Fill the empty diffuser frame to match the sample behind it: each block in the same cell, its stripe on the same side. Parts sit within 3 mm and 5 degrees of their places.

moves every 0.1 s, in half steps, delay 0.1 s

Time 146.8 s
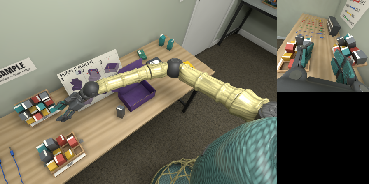C555 R404706353422552465459500591065e560677414

R548462557500520500500
R535472544500516500500
R518486523
R504496506
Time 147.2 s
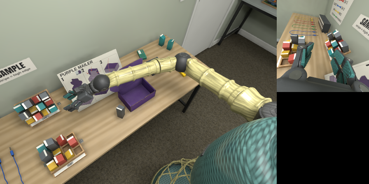C555 R413699364418552476472500596065e571675424

hold
hold
R522484525500510500500
R543468549500520500500e546504525
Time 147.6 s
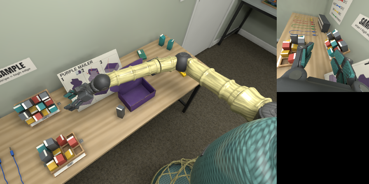C555 R414699365418552477473500596065e572674424

R559454568498524500500e560502532
R565452574498526500500e564494534
R565450578500528500500e564492532
R565450578502530500500e560490528
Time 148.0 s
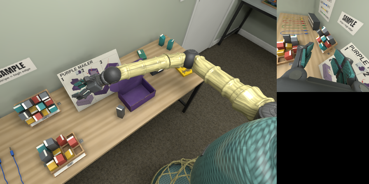C555 R427690380415552492491501600065e584674431

R565450578500530500500e558486526
R565452578500530500500e560484526
R567462582500530500500e558484522
R570472584500530500500e561490520
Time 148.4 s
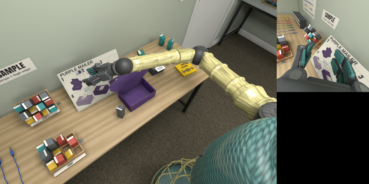C555 R441679397415552511513500599065e598672437

R574480585500532498500e563494518
R574486585500532498500e561496516
R572484586500532500500e559492514
R574486587502532500500e559492512
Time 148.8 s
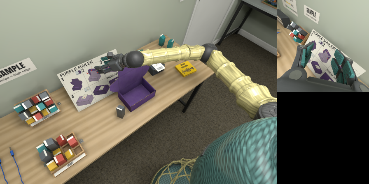C555 R457675416420552530536501593065e612670441

R574486587502532498500e557490510
R574490585500532498500e553490509
R574496587500534500500e553492507
R574506587500534500500e552496505
